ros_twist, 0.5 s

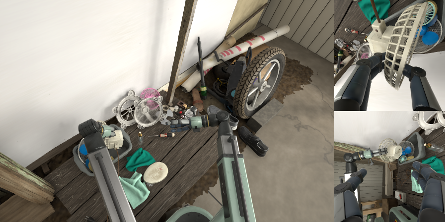R 557 -330 470, 63 72 -29, 4 -40 -92, 102, tips 0 -60 145, 12 59 147, -12 59 147. L 751 -91 407, 23 -33 -92, 52 83 -17, 0, tips 0 7 143, 12 -5 146, -12 -6 146. Camera 250 83 1340, 36 -43 -82, -68 -72 8

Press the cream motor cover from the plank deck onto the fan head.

right_twist: {linear: {x: 0.000, y: 0.000, z: 0.000}, angular: {x: 0.00, y: 0.00, z: 0.00}}
right_gripper: {position: 0.102}
right_thumb: {thumb_x: 0.000, thumb_y: 0.000, thumb_z: 0.000}
right_index: {index_x: 0.000, index_y: 0.000, index_z: 0.000}
right_middle: {middle_x: 0.000, middle_y: 0.000, middle_z: 0.000}
left_twist: {linear: {x: 0.040, y: -0.026, z: -0.113}, angular: {x: 0.07, y: -0.05, z: -0.01}}
left_gripper: {position: 0.000}
left_thumb: {thumb_x: 0.000, thumb_y: 0.000, thumb_z: 0.000}
left_index: {index_x: 0.000, index_y: 0.000, index_z: 0.000}
left_middle: {middle_x: 0.000, middle_y: 0.000, middle_z: 0.000}
